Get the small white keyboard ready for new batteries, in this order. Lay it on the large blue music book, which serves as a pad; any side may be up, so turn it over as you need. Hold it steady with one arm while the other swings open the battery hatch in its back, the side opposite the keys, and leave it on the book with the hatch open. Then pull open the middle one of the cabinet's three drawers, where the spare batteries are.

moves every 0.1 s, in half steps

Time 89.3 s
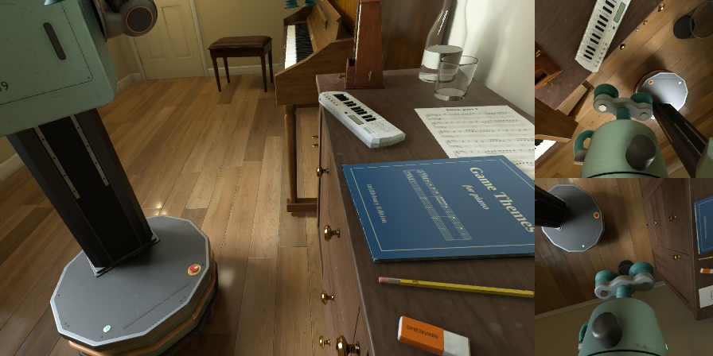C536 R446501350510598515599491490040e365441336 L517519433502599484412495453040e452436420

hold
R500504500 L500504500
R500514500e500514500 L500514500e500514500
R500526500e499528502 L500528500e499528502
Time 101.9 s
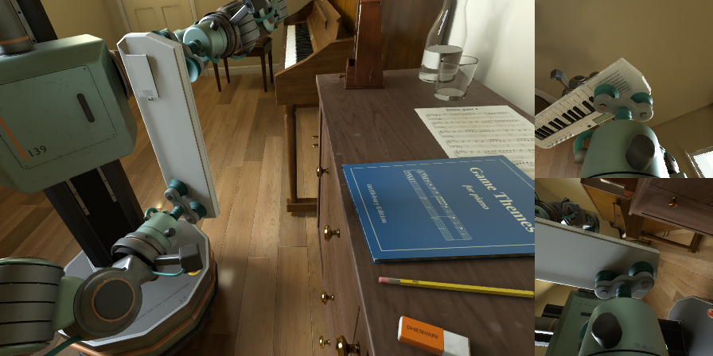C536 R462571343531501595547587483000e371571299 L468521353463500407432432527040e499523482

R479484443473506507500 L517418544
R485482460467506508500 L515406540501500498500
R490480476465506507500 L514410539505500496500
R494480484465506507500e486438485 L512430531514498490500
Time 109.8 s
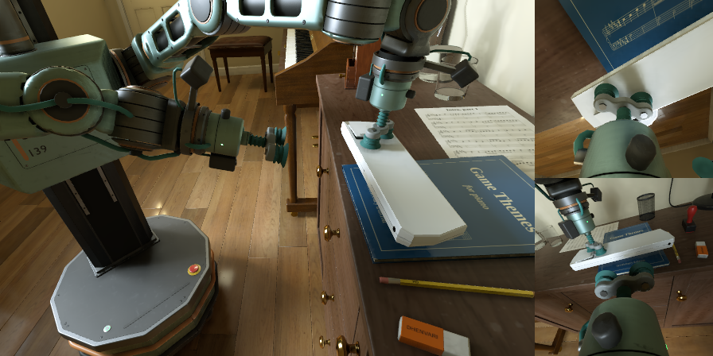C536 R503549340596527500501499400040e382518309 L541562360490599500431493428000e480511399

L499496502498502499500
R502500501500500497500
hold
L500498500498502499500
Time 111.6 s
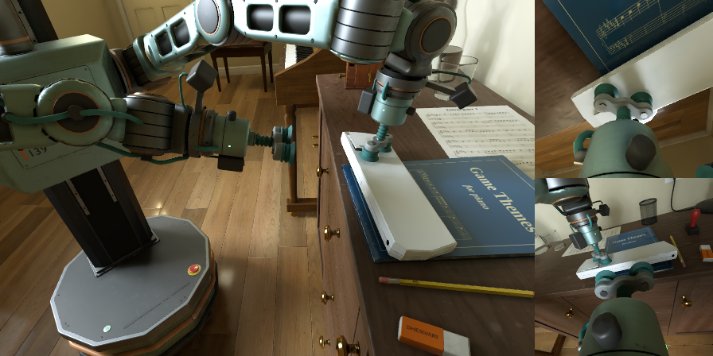C536 R504549341597524501501500400040e383520309 L541568360484599501430489429000e482516398

L500516500499500502530
L500510500
hold
hold
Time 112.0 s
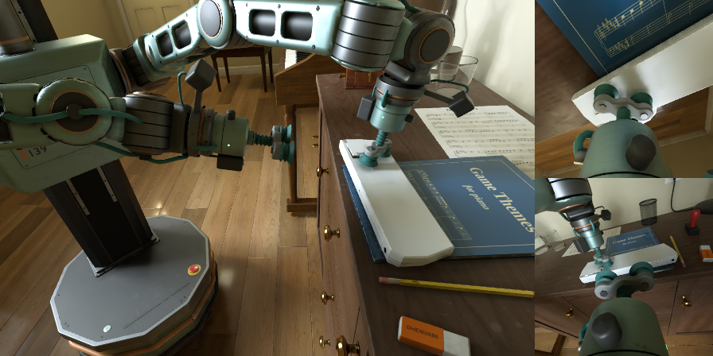C536 R504549341597524501501500400040e383519309 L541571360483599501431488429040e483517399

hold
hold
L500496500
L502476501500504500500
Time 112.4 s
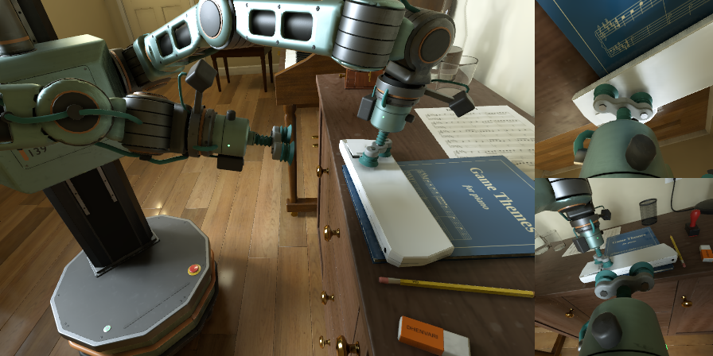C536 R504549341597524501501500400040e383520309 L541570360483599501430489429040e483517399

L502458501498510499500
L495466504497520498500
L485486507497530498500
L483496507494534498500
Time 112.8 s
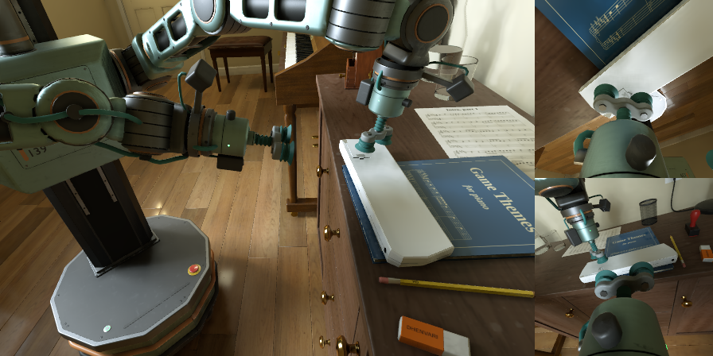C536 R504549341597524501501500400040e383520309 L540565361485599501419488443040e481511400

R503502500 L483496507494536498500
R517510500 L484496508496536499500
R537520500 L483496507496534499500
R557532499 L484496506494534498500
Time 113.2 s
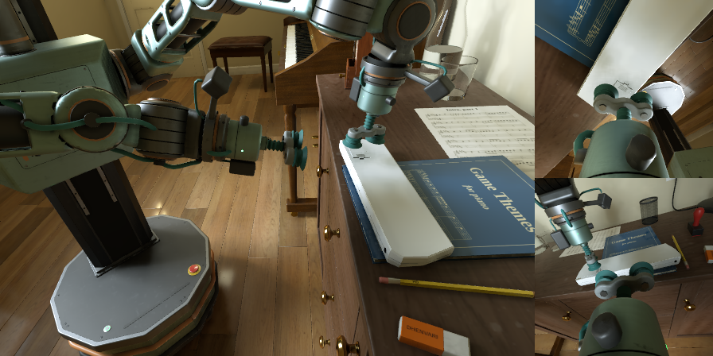C536 R510552341597524501501500400040e386522312 L536564362486599501407487467040e481503405

R569538500 L485496507494534498500
R573540501 L483496507494534498500
R572540500 L483498507496534499500
R557532499 L485504507496528499500
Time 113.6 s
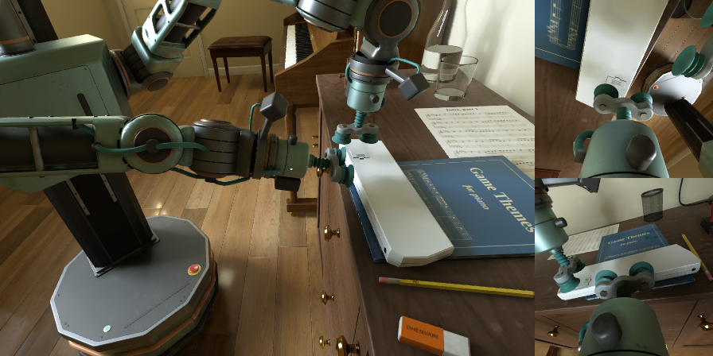C536 R524559341597525501501500400040e397532322 L533563363487599500401487489040e480497411

R540522499 L488510503496520499500
R520512500 L492508501498512499500
L497502500500504500500
hold
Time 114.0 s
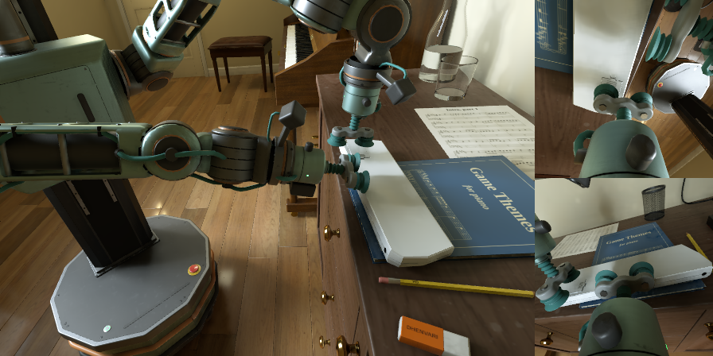C536 R529563341597524501501500400040e402536328 L531565364488599500401488500040e480495414

hold
hold
hold
R518512496
R535524493
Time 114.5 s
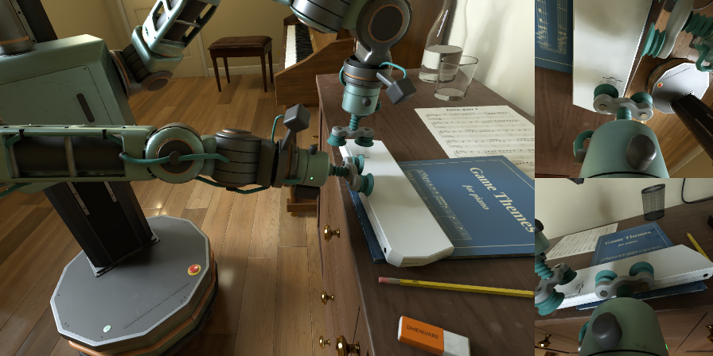C536 R532564340597524501501500400040e403538330 L531565364488599500401488499040e480495414

R532528496
R522526496
R512530497
R510536497 L501502498
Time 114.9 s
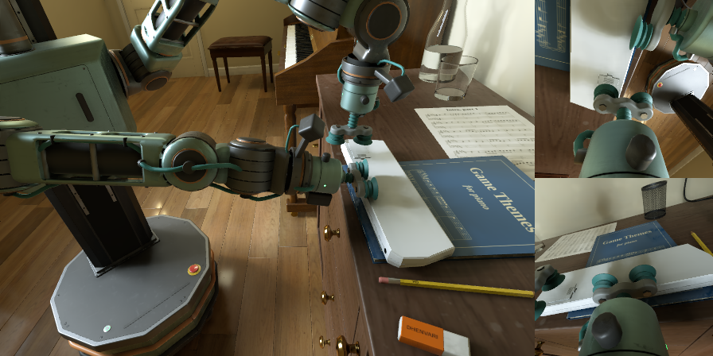C536 R535567340597523501501500400040e407544337 L530564364488599500401488499040e480495414

R511546498e507540515 Le500500500
R512556497e502550514
R512558497e505544513
hold
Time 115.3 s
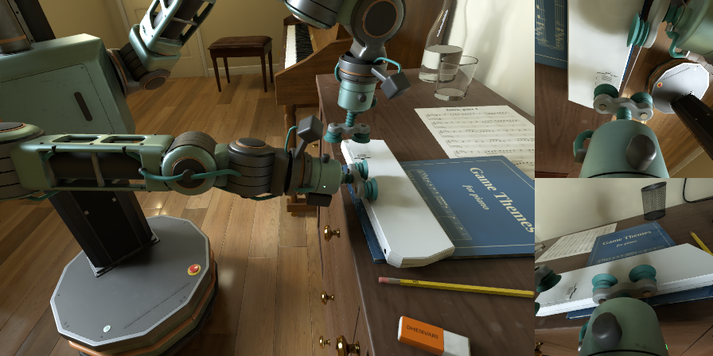C536 R535567340597523500501500400040e407547338 L530564365489599499401489499040e480495414

R511514495502500501500
hold
hold
hold
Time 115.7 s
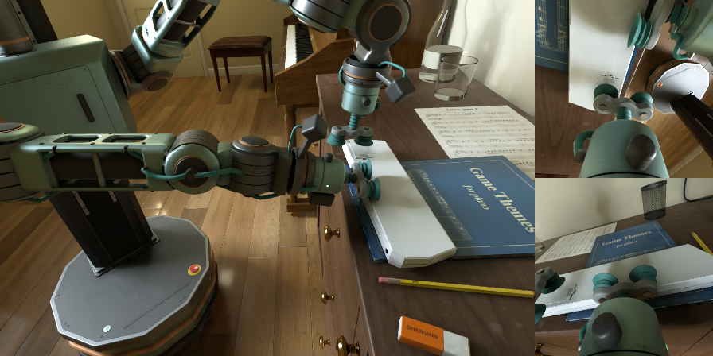C536 R536567340597523501501500400040e407547337 L531564364488599500401488499040e480496414

R505516496
R505514496 L504506498
R504512498
R501510498
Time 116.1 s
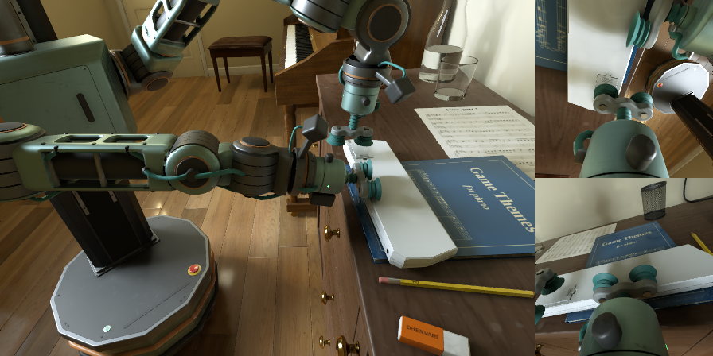C536 R536566340597523501500500400040e407547338 L531565364488599500401488499040e480495414

R501508498
R501506498
R501504498
R501502498
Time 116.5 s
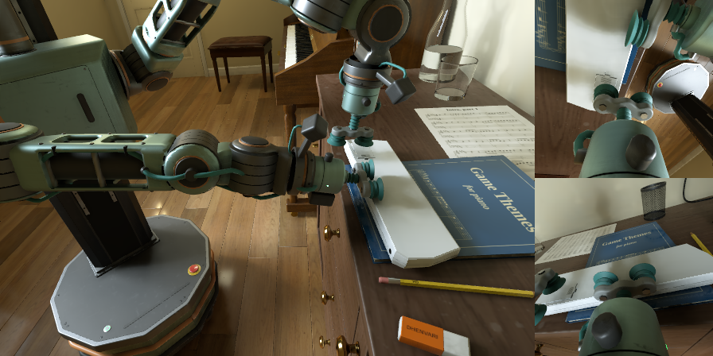C536 R536566339597523501501500400040e407546337 L531565364488599500401488499040e480495414

R500502500
R500502500
R502510501499500502500
R503522500
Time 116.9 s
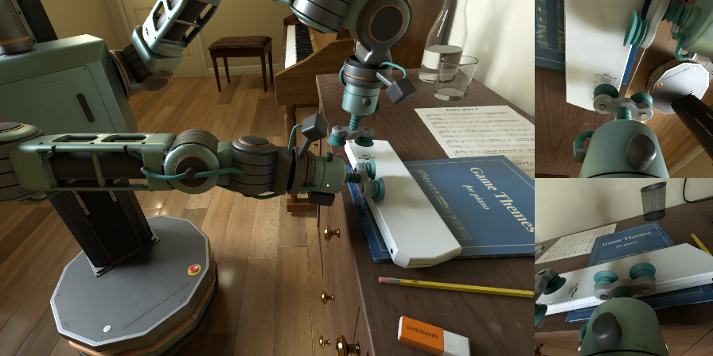C536 R536566339597523500501500400040e407546337 L531565364488599500401488499040e480495414

R504532501
R504542501500498503500 L501502498
R504546501501498506500
R504546501
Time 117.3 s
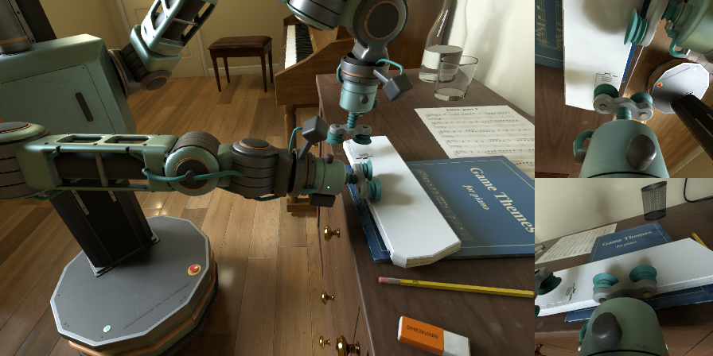C536 R536567339597523501501501400040e408548339 L530564364488599500401488499040e480495414

hold
hold
L511522491502500501460
L514532488503500500500
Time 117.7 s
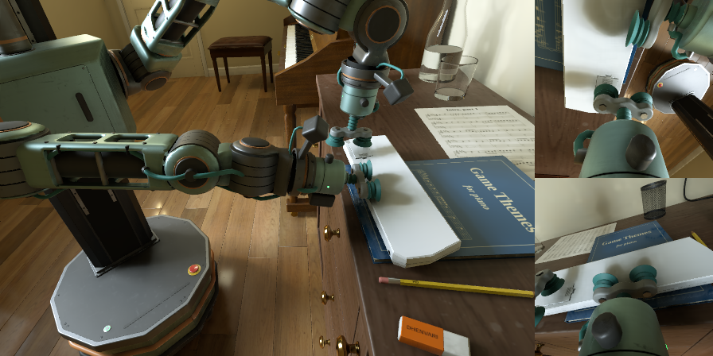C536 R536567339597523501501501400040e408548340 L531566364488599500401488499040e481496413

L511532491
L506524495
L505516496
hold
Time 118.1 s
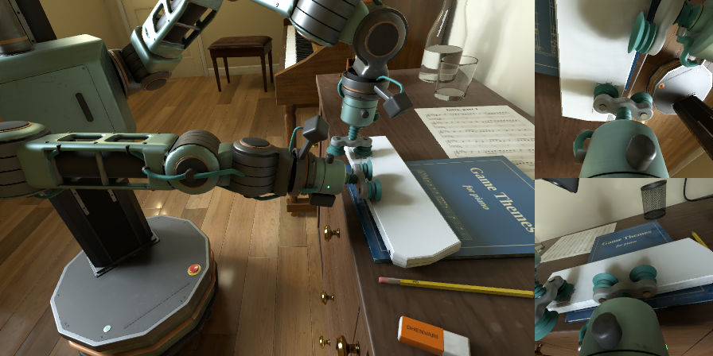C536 R536567339597523501501501400040e408548340 L531569363489599501401489499000e482498412

hold
hold
hold
hold
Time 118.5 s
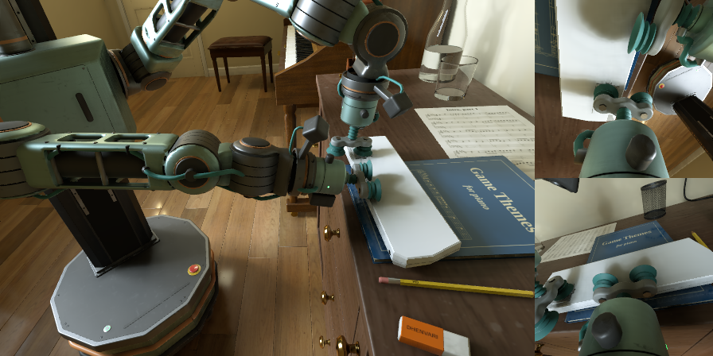C536 R536567339597523501501501400040e408548340 L531569363489599501401489499000e482498413

L511510495
L512512494
L512514494
L511512495
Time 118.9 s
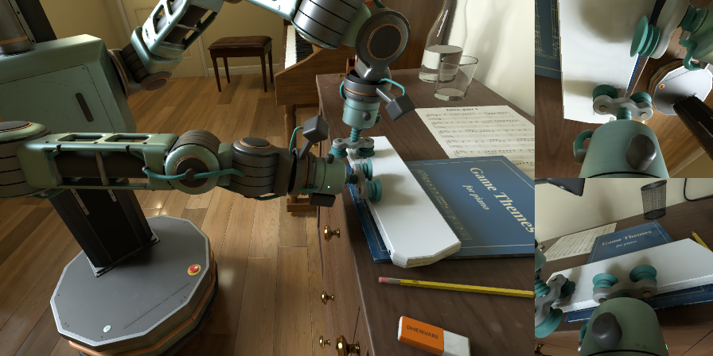C536 R536567339597523501501501400040e408548340 L532570363489599501401489499000e482499412

hold
hold
L507508497502500501540
hold
hold
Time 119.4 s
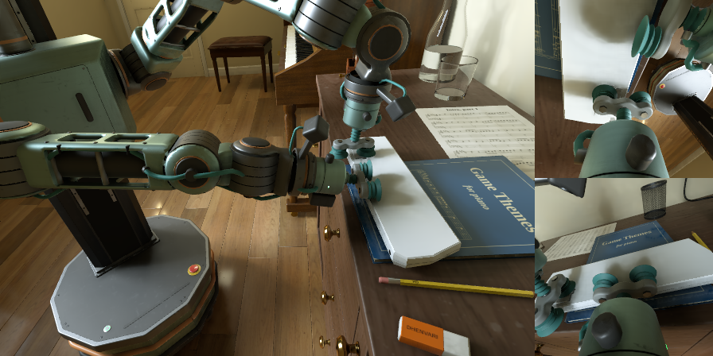C536 R536567339597523501501501400040e408548340 L532570363489599501401489499000e482499411

L508508496
hold
hold
hold
